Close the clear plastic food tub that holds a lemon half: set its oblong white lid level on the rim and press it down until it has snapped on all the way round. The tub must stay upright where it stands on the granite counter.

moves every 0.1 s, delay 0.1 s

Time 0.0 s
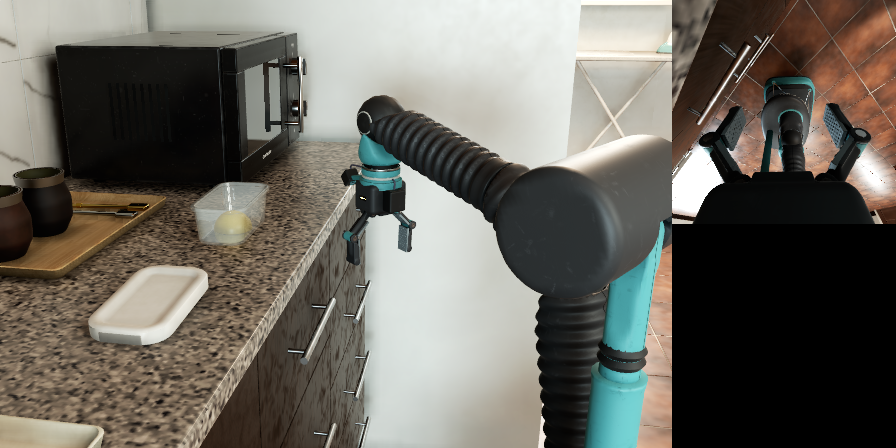C518 R517609535500600500583500556096e573584463

hold
R500497500
R500491500e500491500
R500482500e500482500
R500476500e500478500
R500475500e499479501
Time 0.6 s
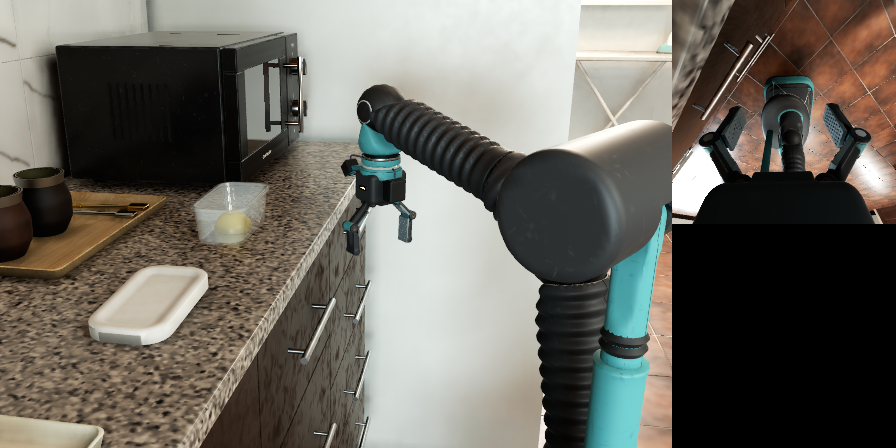C518 R517604535500600500583500556096e573580464

R500476500e499479501
R500478500e500479500
R500482500e501479499
R500488500e502480498
hold
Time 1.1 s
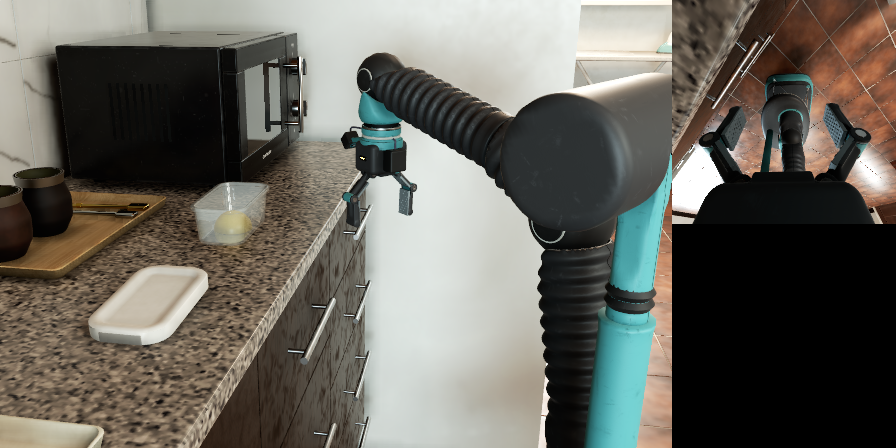C518 R517592535500600500583500556096e572569464

hold
hold
hold
hold
R495494491501498501460
R489488480502495503460
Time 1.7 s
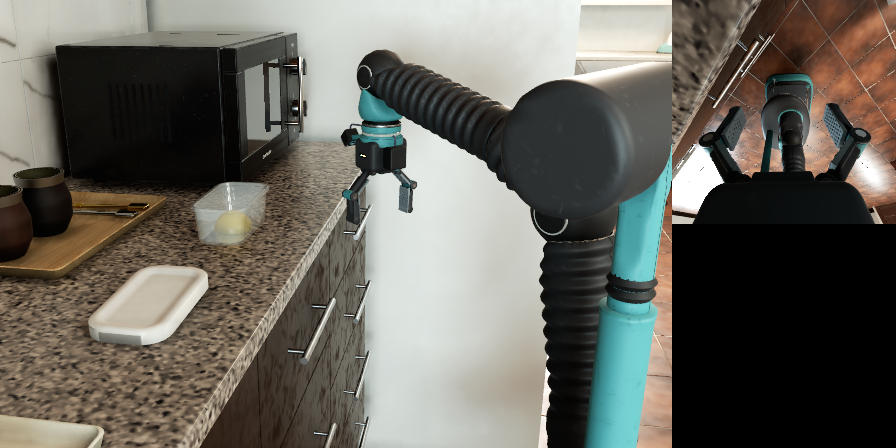C518 R517592535500600500583500556096e573566463

R482482468504493504460
R476481462504492505500
R473481459504491505460
R472483459504490505460
R470485458504490506478
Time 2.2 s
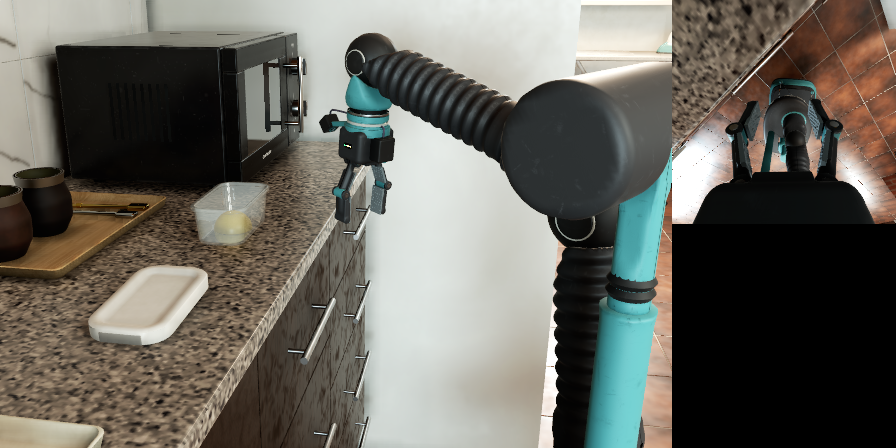C518 R507583519493600506575501566052e577565456

R469486458504490506500
R469488458504491506500
R468489459504491506500
R468490459503490506500
R467492459503490506500
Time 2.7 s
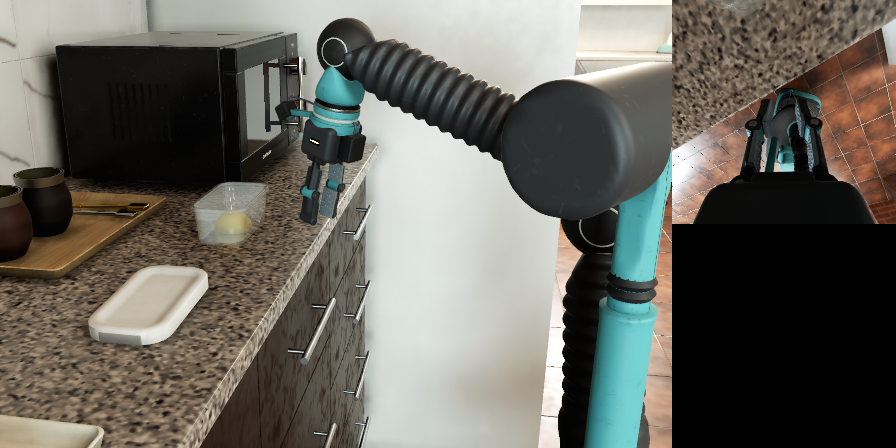C518 R491576496482597513562502578030e579565452

R467493459504491506500
R466494459504491506500
R465495458504490506500
R465496459504490506500
R465497459504490505500
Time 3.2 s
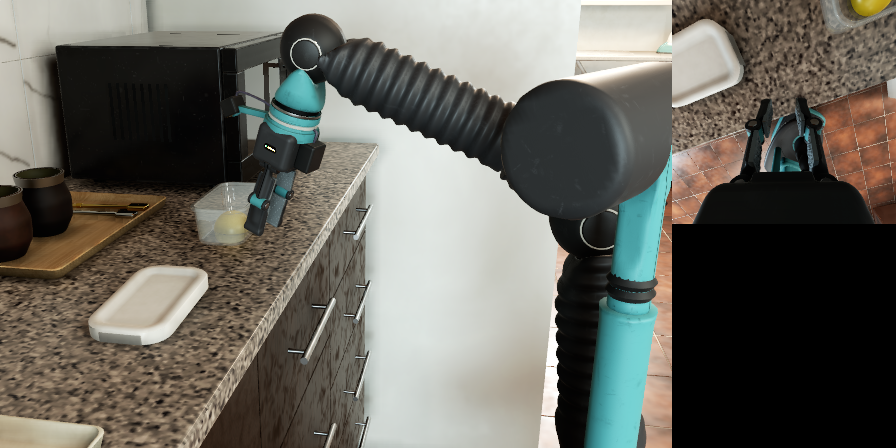C518 R474572473470594516547501588030e575565452

R465498459504490505500
R464499460504490506500
R464500460504490506500
R464502460504491506500
R464502460504491506500
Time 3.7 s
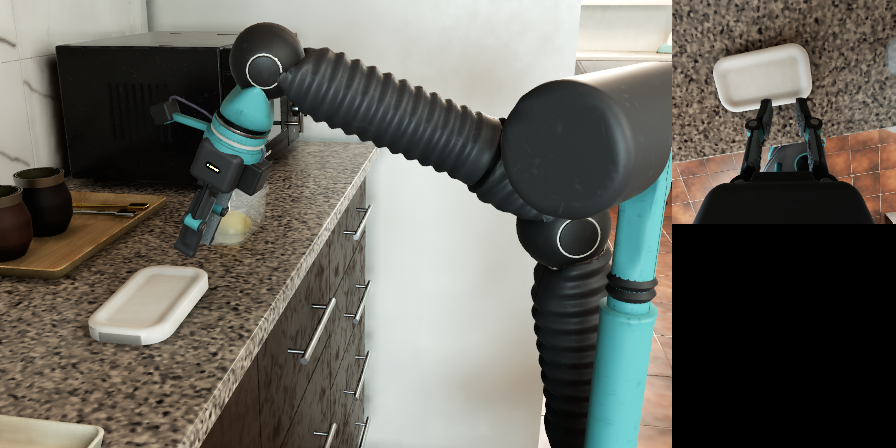C518 R455571451458589517530497595030e564567449

R465503460502493504500
R465505462501496502500
R472506470
R481505480500499501500
R491502490
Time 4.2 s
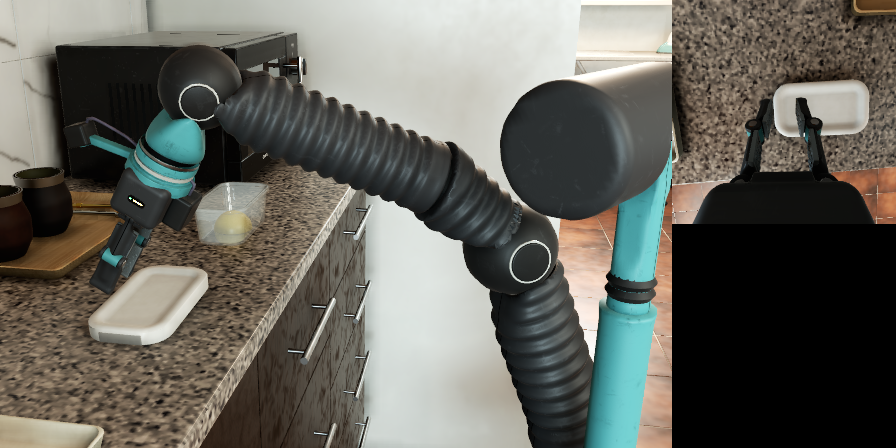C518 R438573431452586516521494597030e547572441

hold
hold
hold
hold
R504505502
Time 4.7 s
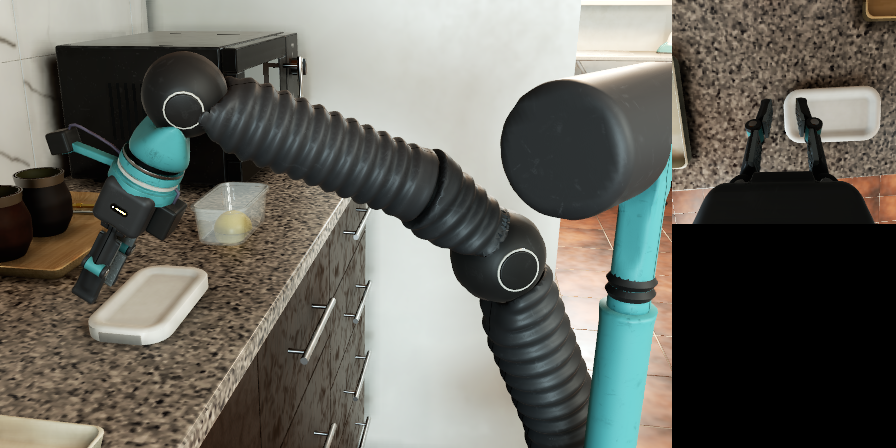C518 R435574428451586516521494598030e544573440

R507511504500499500500
R507516504
R505520503500498500500
R503518501
R501513501
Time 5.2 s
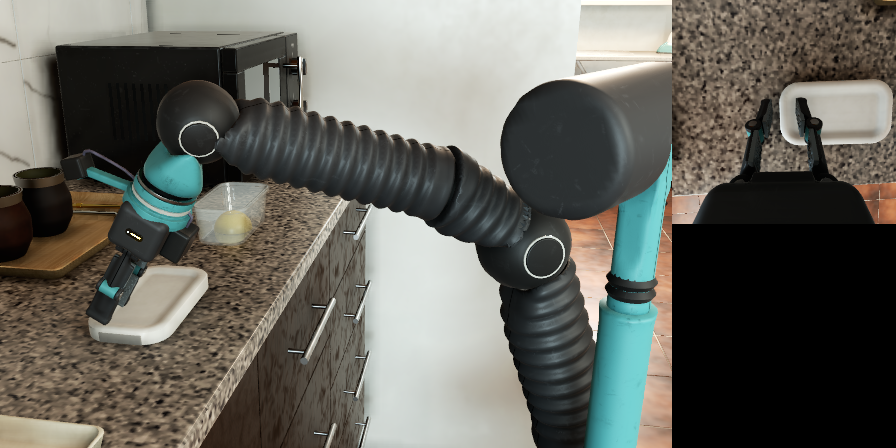C518 R438582430451586515519494598030e552570443

R500510500
R500508500
hold
hold
R501501500500500500470
hold
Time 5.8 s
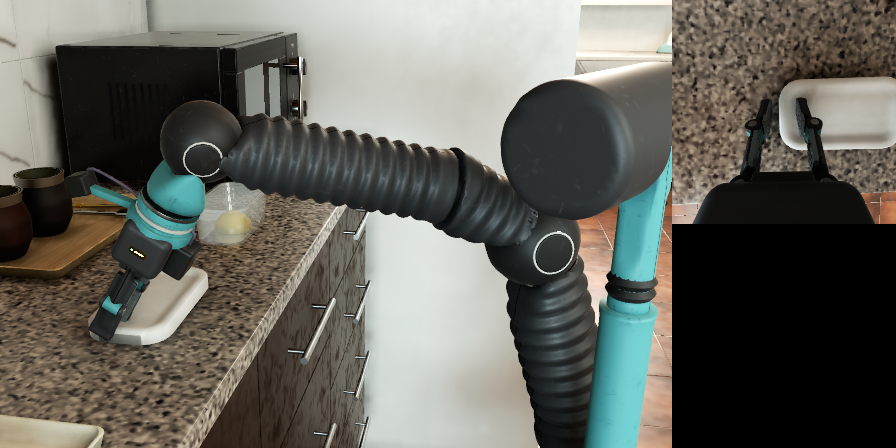C518 R438585430450586515519494598030e555569443

hold
hold
hold
hold
hold
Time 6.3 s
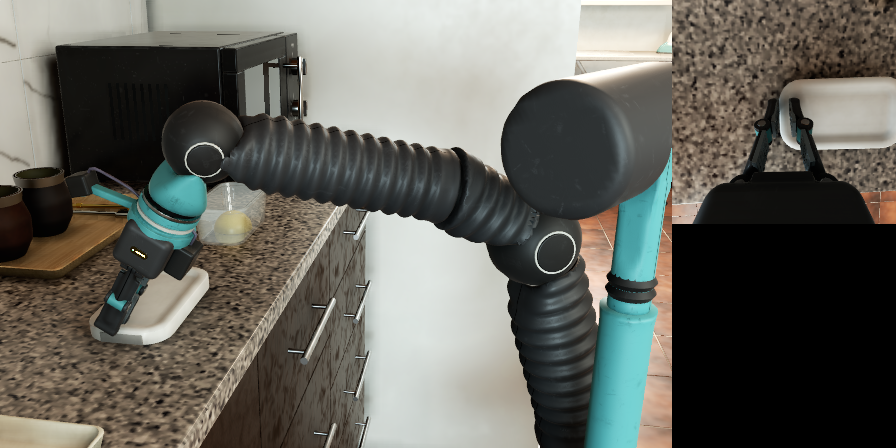C518 R438585430450585515519494598011e555569443

hold
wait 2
R500494501
R500485504
R503472515499500500500
R505465526499500499500
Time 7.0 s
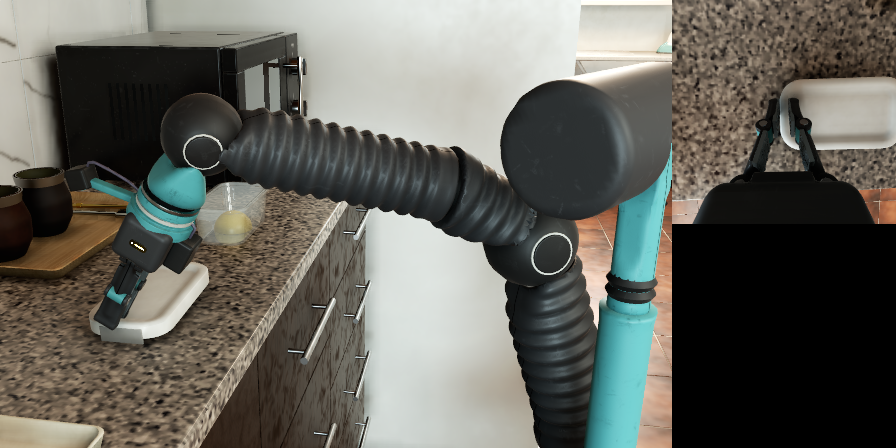C518 R438581431450586515518494598011e553569444

R507467537499500499500
R508474543499500499500
R510479547499501499500
R509485548499501498500
R509489550
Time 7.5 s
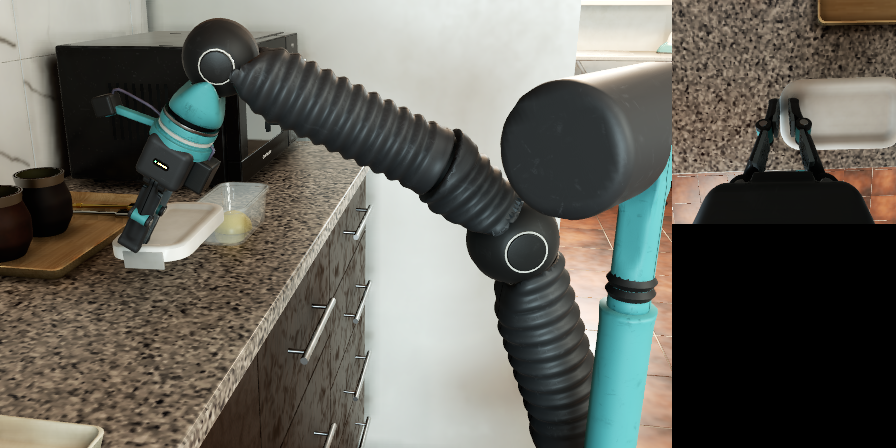C518 R442567450452587512518496598011e550570448

R510491551499500499500
R510493551499500499500
R510495551499500498500
R510497550499501498500
R510498550499501499500
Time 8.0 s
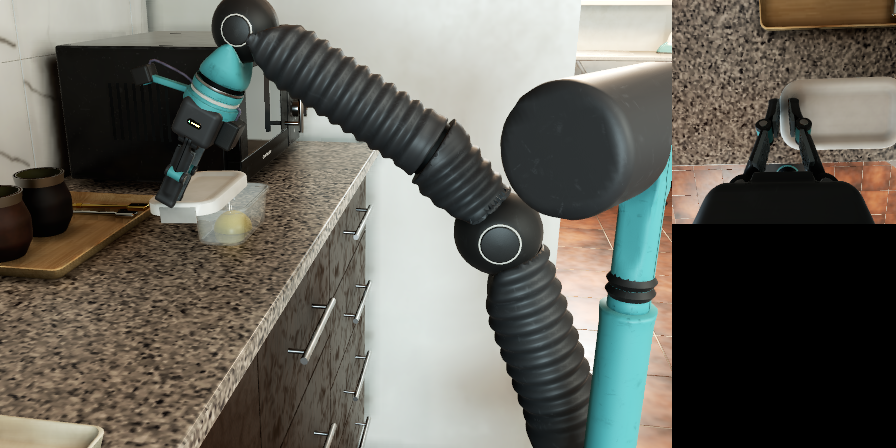C518 R446563477454588510518498598011e547571457

R510500551
R510500550500500499500
R508500539
R504501527
R502500513
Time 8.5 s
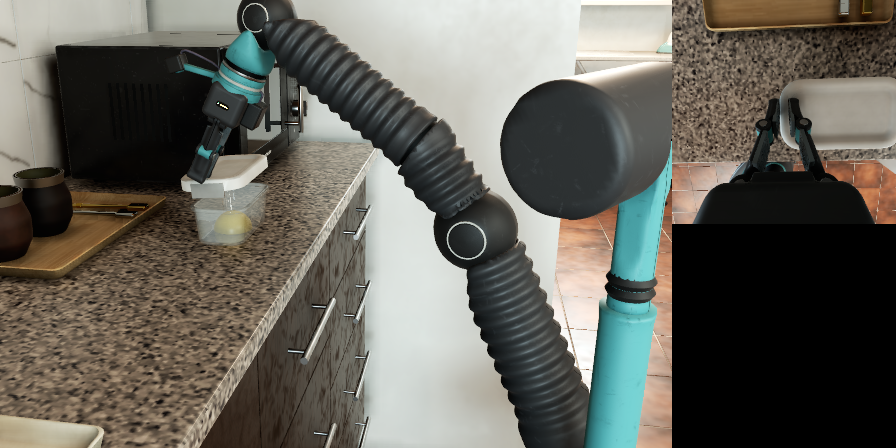C518 R451562503456589508518500598011e543574468

hold
R501500500500500500500
hold
R500500500
R499503498
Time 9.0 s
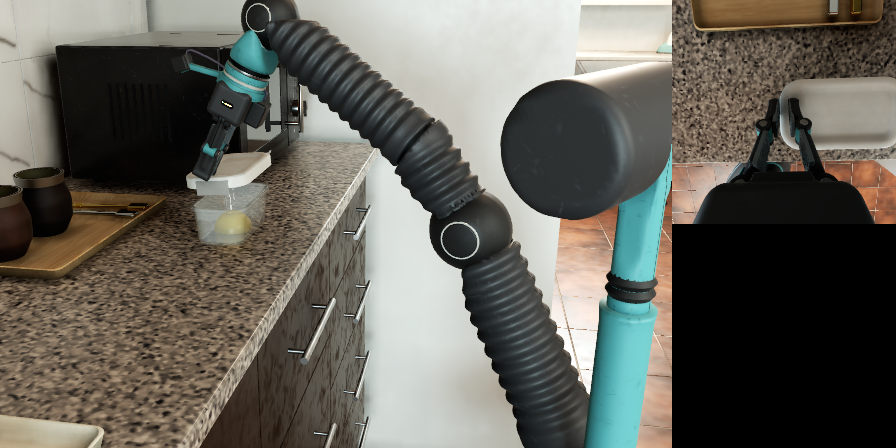C518 R452563506456589509519500598011e542575470

R499508497
R499510498
R500510499
R501510500
R501508499
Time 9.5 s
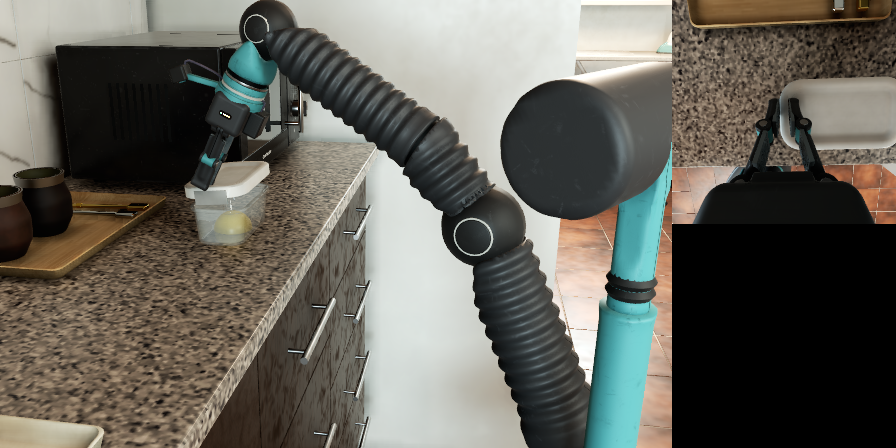C518 R451567505456589509519500598011e548572467

R500506498
R500502496
R500500497
R499501498
R500501500
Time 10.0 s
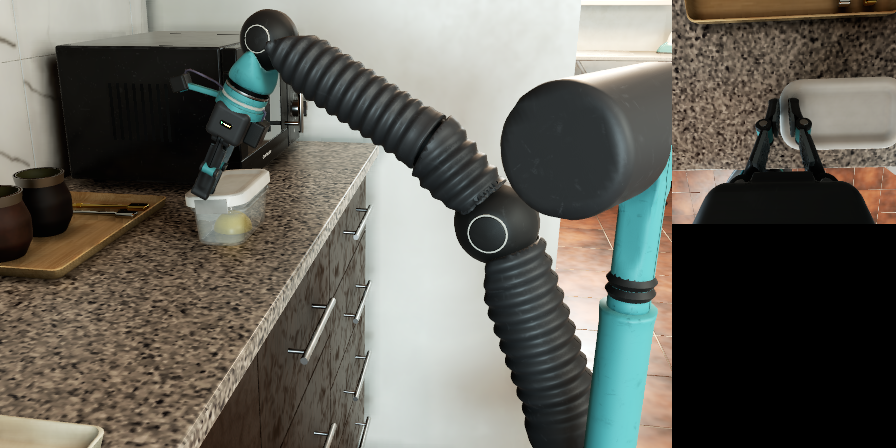C518 R451569504456589509519500598011e550571466

R501502501
R501502501
R501503500
R503502500
R504500499
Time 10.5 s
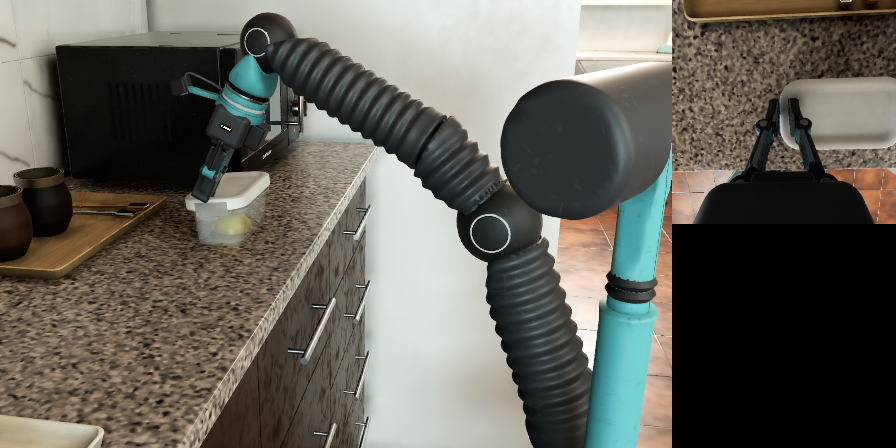C518 R451571504456589509519500598011e551571465

R503500499501500502500
R502501500501500504500
R503502500501500505500
R502503500501500505500
hold
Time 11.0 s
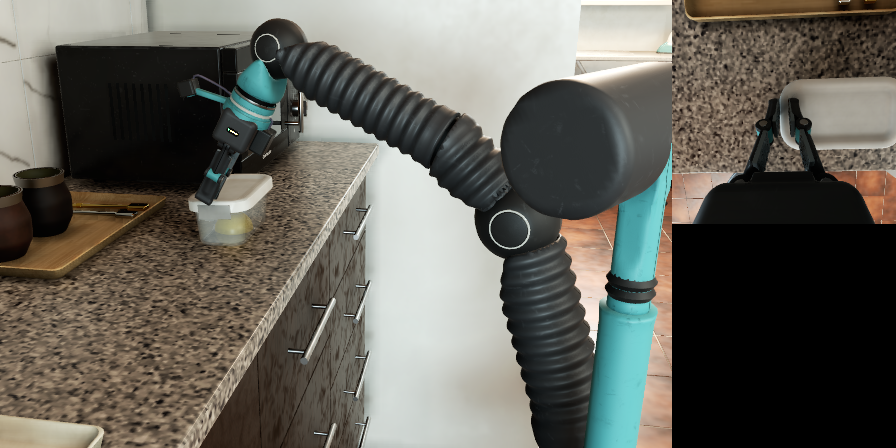C518 R453571504452587509518500598011e556569463

hold
hold
R501501500500500501500
R500502500500500501513
R500501500
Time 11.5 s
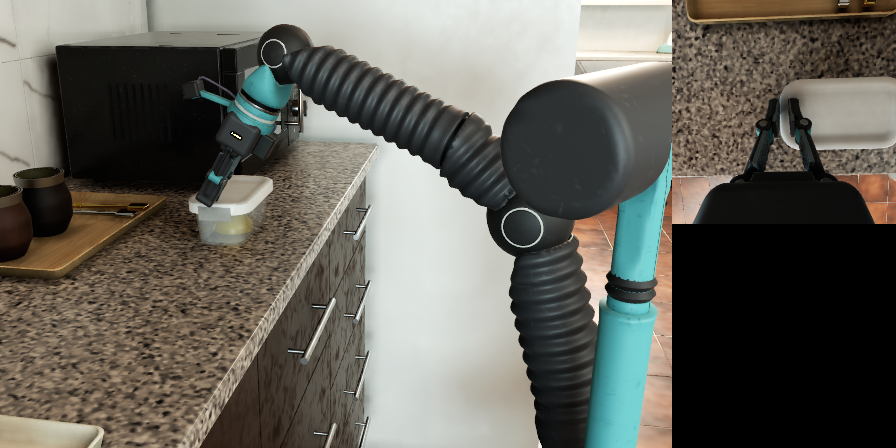C518 R453572504449585510518500598011e559568462

hold
hold
hold
hold
hold
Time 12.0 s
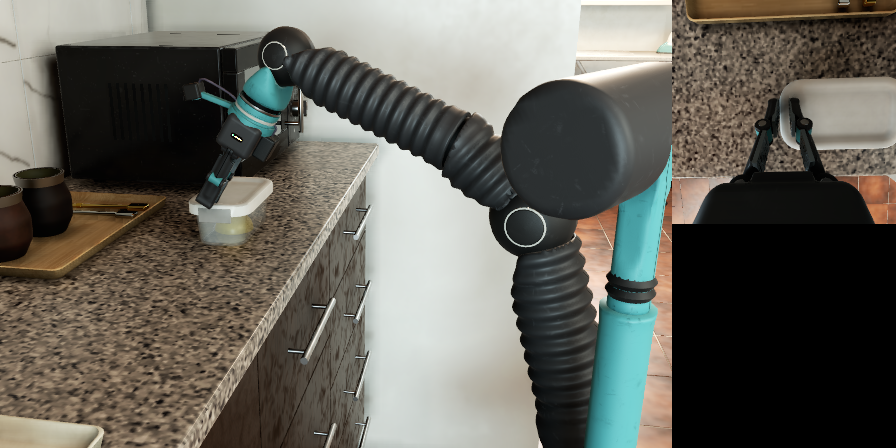C518 R453572504449585510518500598018e560568462

hold
R500499501
R501496502
R502492506
R505489518
R507491531500500499500
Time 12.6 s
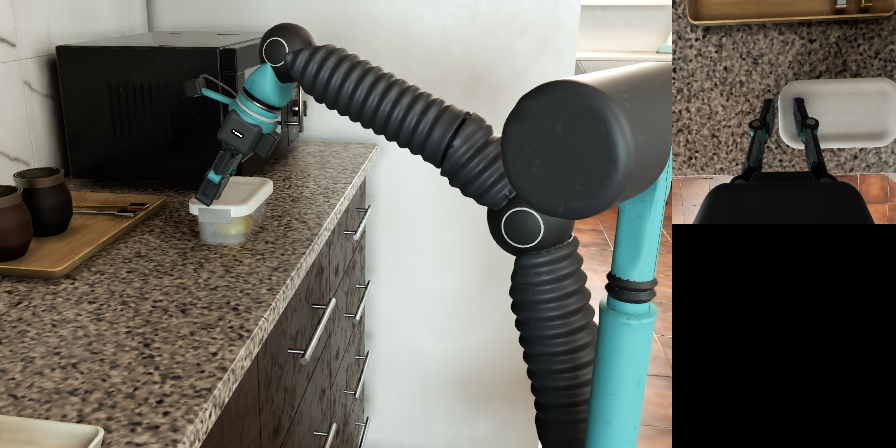C518 R453571505449585510518500598024e559568462

R509498537
R509504536
R507508526
R503511515
R502511506500500500500
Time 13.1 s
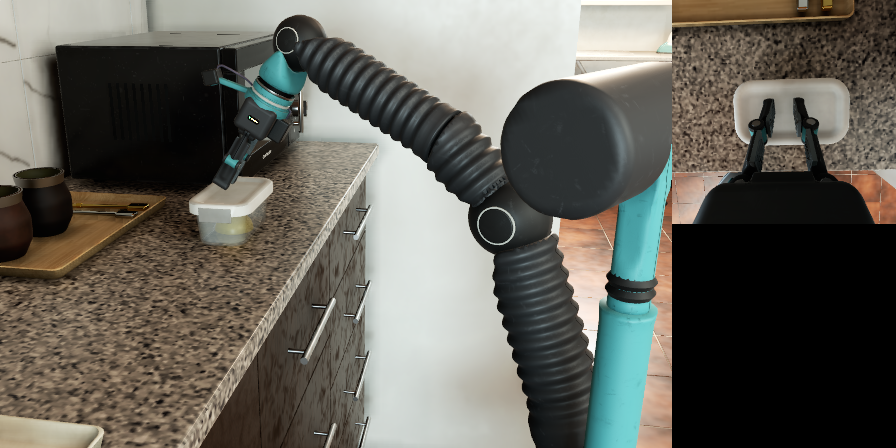C518 R457570522449586510518500598024e555570470

R501510502
R500511500
R500514500
R500515500
hold
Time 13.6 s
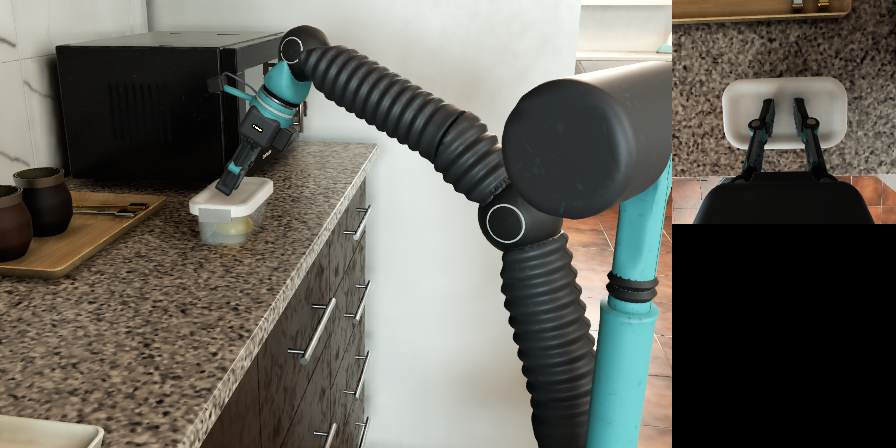C518 R457573523447584510518499598024e558569468

hold
R500501500
R502487499498500496540
R508472498499500498540
R515465496500500500540
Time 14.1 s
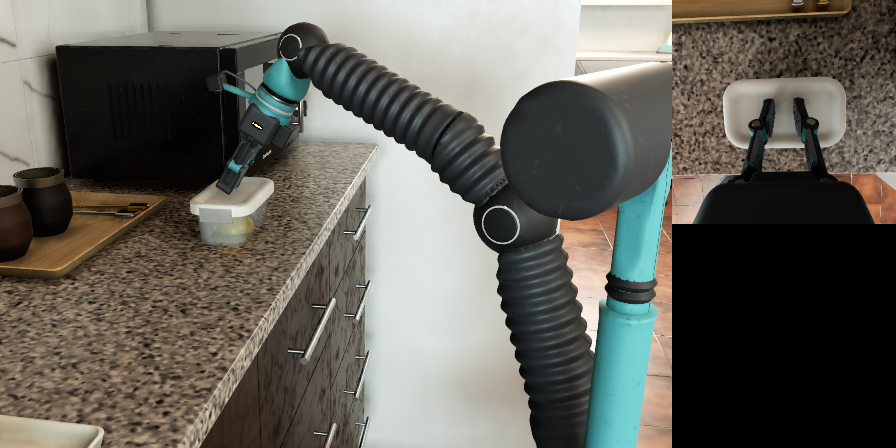C518 R458569523449586510518500598024e554571471

R519471496500500500540
R519480496500500499540
R512490498500500500539
hold
hold
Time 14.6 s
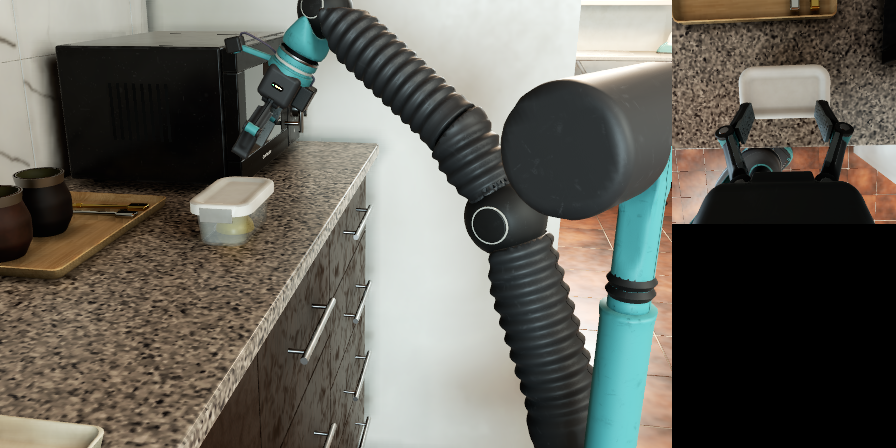C518 R466558521449585510518500598094e554571472

hold
hold
hold
R494500492500500500460
R488501484500500500460
R483503478500500500460
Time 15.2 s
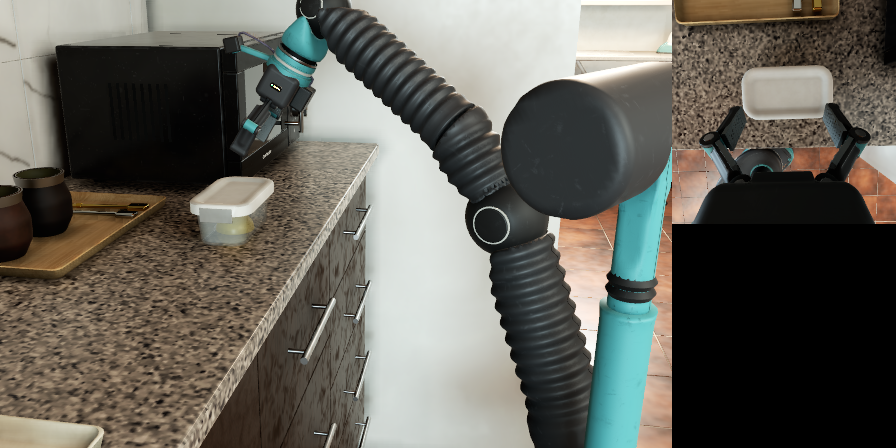C518 R464558519449586510518500598095e554571471

R482505476
R481508474500500500460
R482512476500500500462
R486520481
R491526488
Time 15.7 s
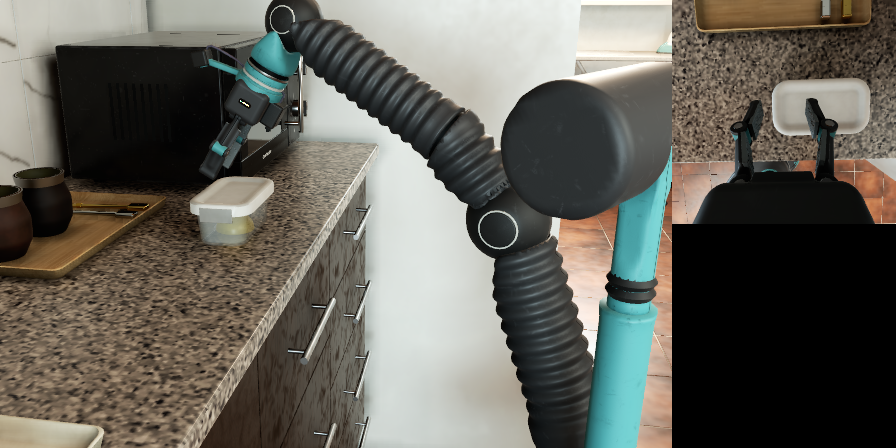C518 R454564506450586510519499598055e554570465

R496522494
R499516498
R501511499
R500508500
R500504500
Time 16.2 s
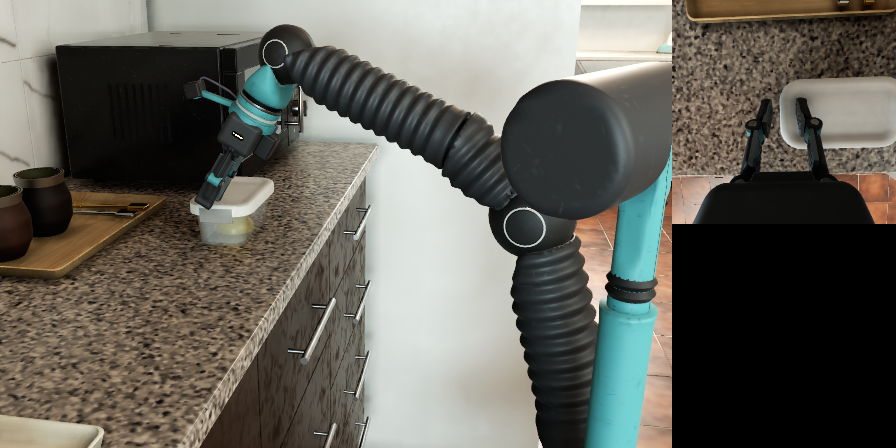C518 R453572504449586510519500598030e560568461

hold
hold
R500501500499500500470
hold
hold
hold
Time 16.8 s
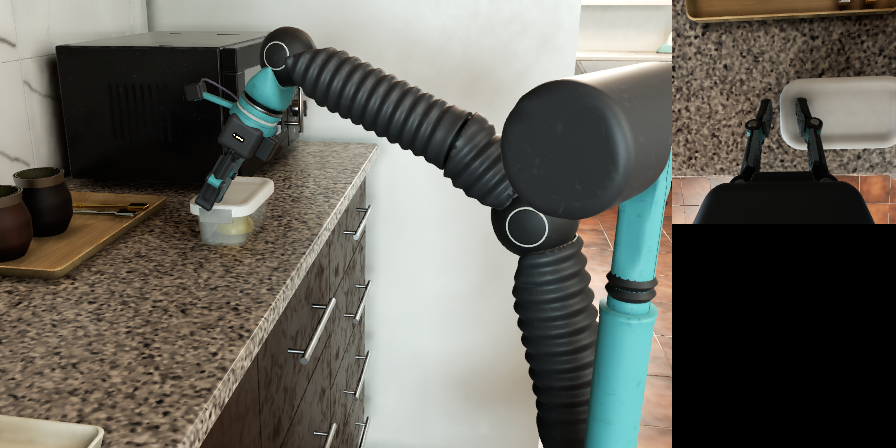C518 R453572504449585510519500598030e560568461

hold
hold
R500502501
hold
hold
R500502500500500499500
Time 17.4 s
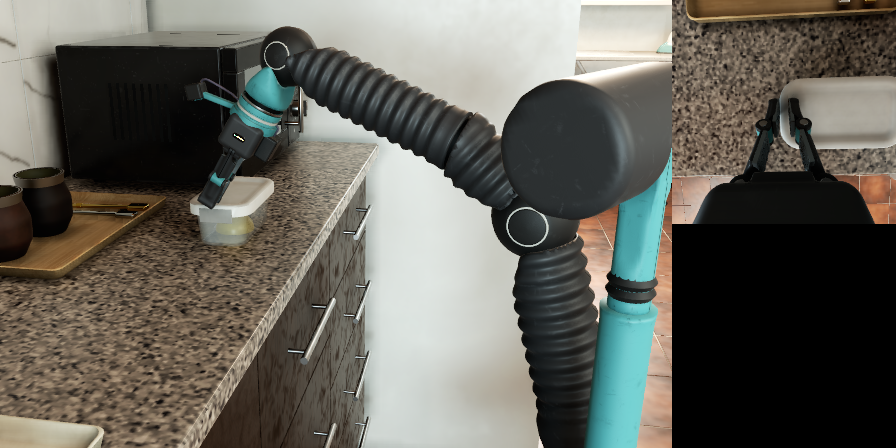C518 R453572504449585510519500598011e560568461

hold
hold
R500500501
R500498501
R500496501
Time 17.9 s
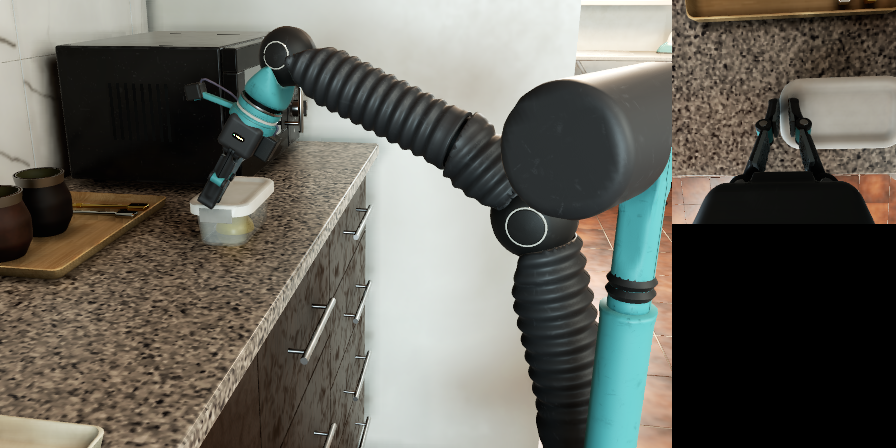C518 R453572504449586509519500598011e560568461

R500495500
hold
R500498500
hold
hold
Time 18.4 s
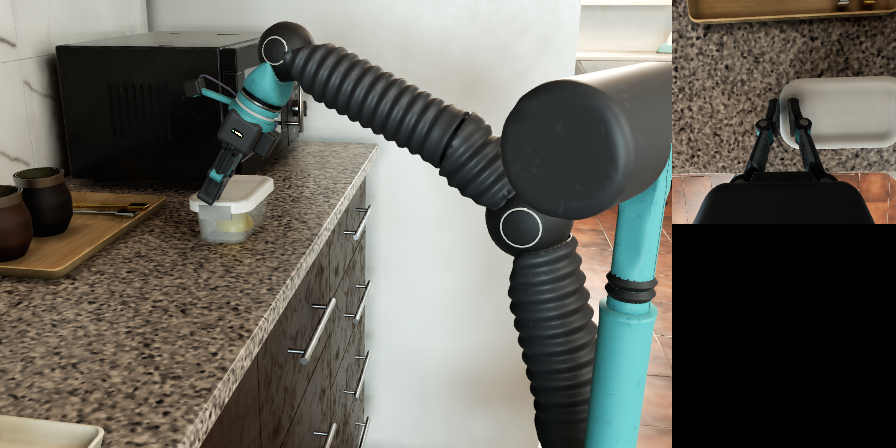C518 R453571504450586509519500598011e559568462

R500502500
R500505500501500500513
hold
R501501500500500500500
hold
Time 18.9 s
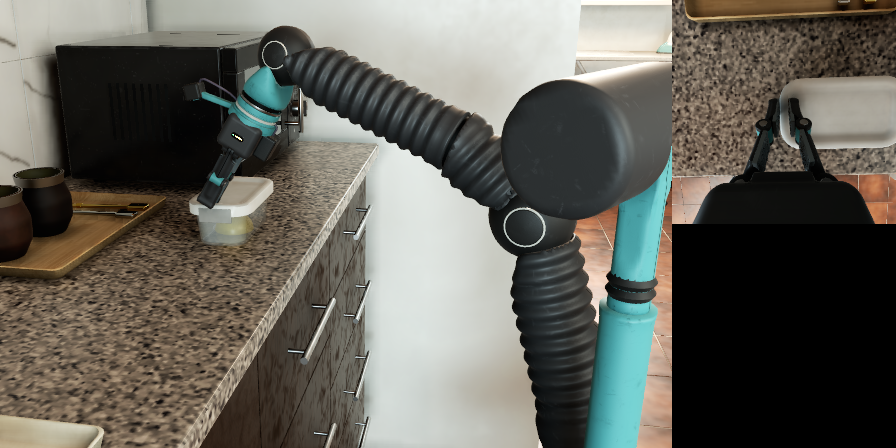C518 R453572504449586510519500598011e559568462

hold
hold
R500499500
R500496502500500499500
R501492506500500498500
R504490518499500496500
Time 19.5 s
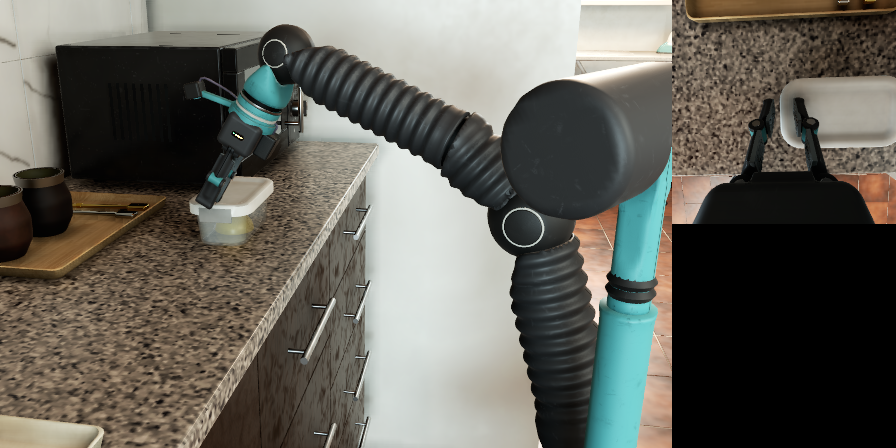C518 R453572504450586510519500598024e559568462

R506491531498500493500
R507498538498500492500
R507506537499500492500
R506509527499500494500
R503511516499500496500
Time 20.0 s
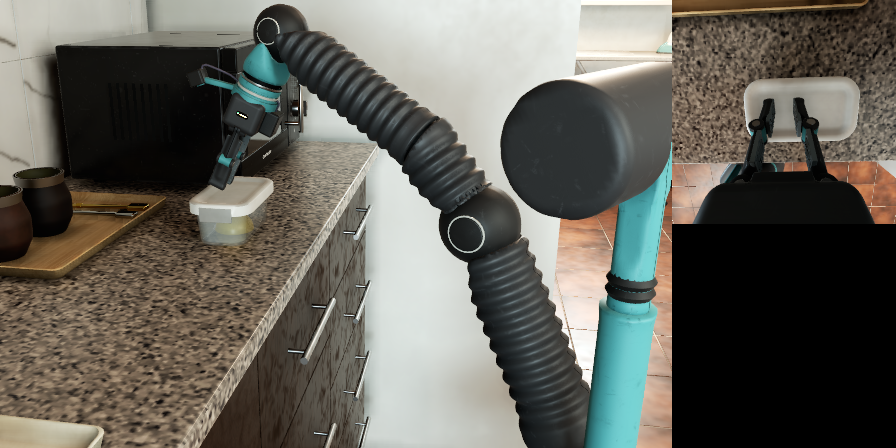C518 R456569519460591508518500598024e544575474

R501510506
R499511502
R499511500
R499515501
R498519501
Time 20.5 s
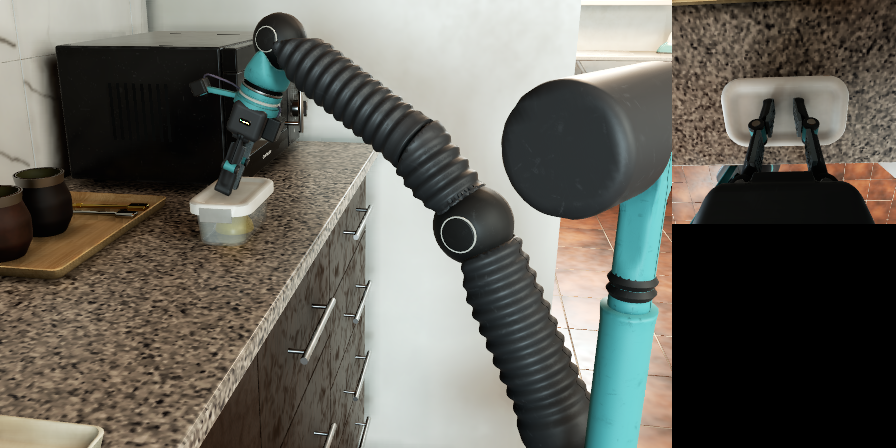C518 R457573523462592508518500598024e545575476

R497522501
R497523502
R497523502498500497497
hold
hold
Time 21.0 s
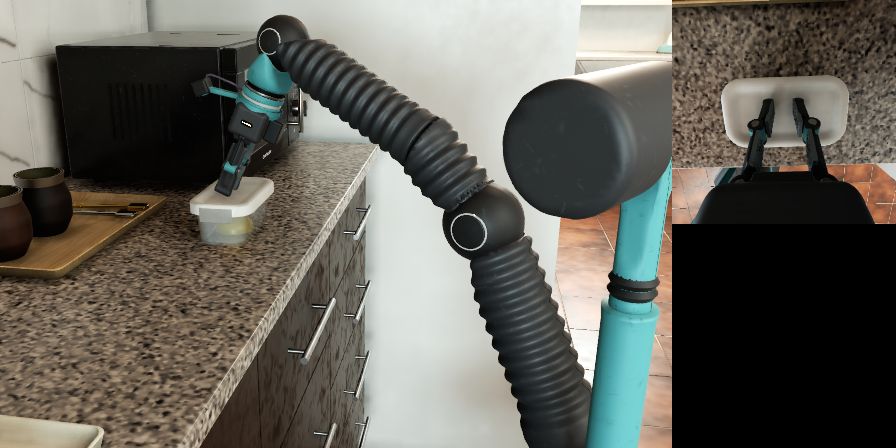C518 R457573523460591509518498598025e547574474

hold
hold
hold
R495527502
R493530503
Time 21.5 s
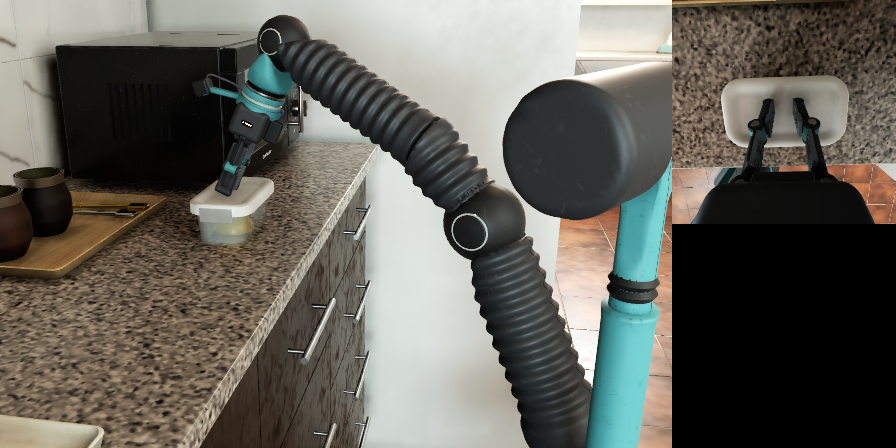C518 R457573523460591509518498598025e547574474

R498501501500500500500
hold
hold
R500503500
hold
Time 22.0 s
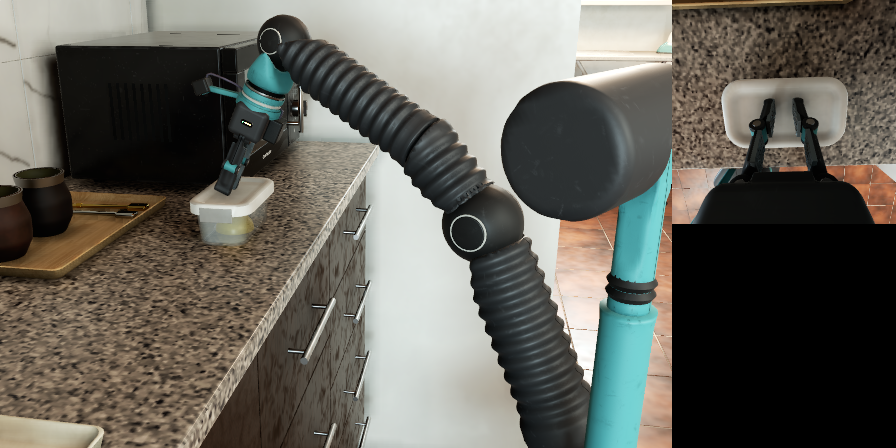C518 R457573523459591509518498598023e547574474

hold
R500499500
R500492500500500499540
R505481499500500500540
R511470498500500500540
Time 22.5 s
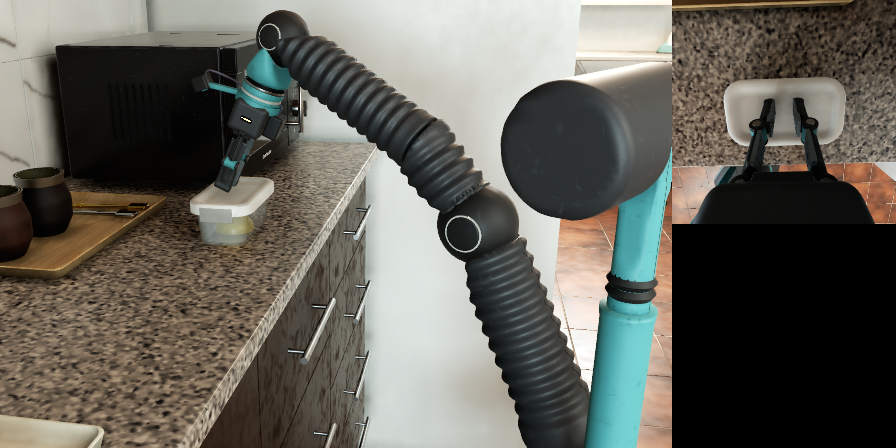C518 R457569523460591509518498598023e544576476

R517469497500500500540
R519478496500500500540
R517486496500500500540
R508494498500500500540
hold
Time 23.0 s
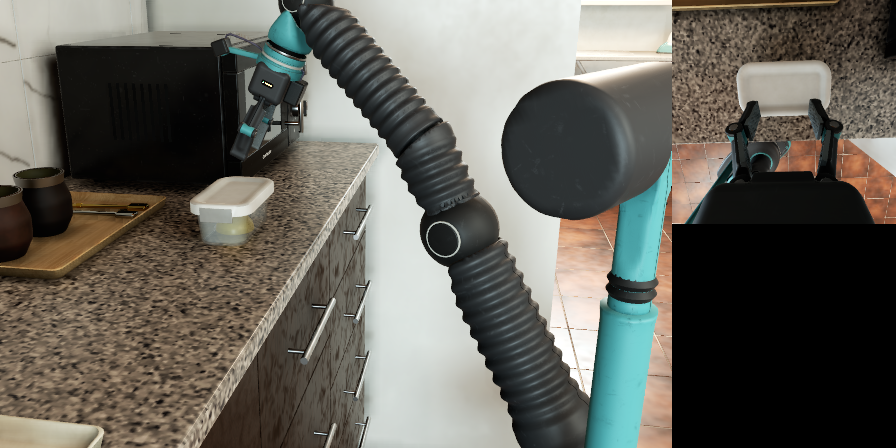C518 R465558521459591509519498598063e540579480

hold
hold
hold
hold
hold
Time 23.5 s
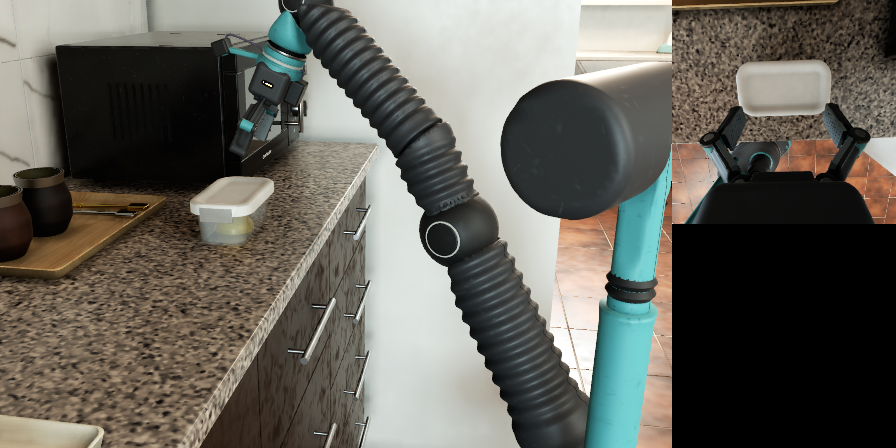C518 R465558522459591509519498598095e540579480

hold
hold
hold
hold
hold
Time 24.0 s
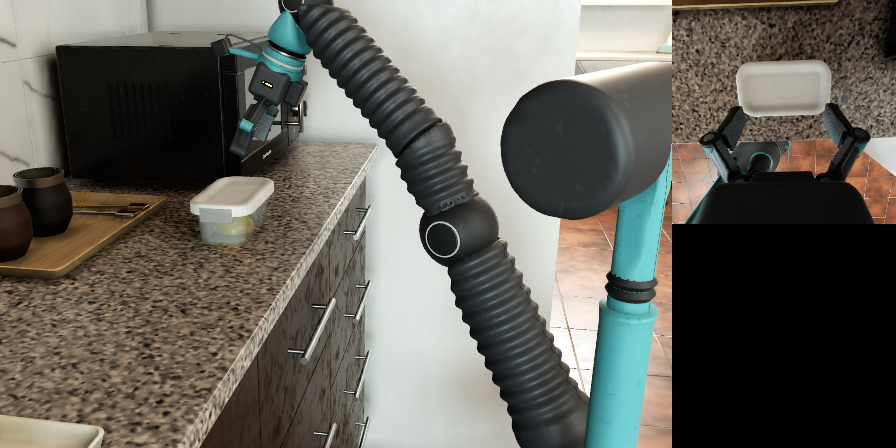C518 R465558522459591509519498598095e540579480

done
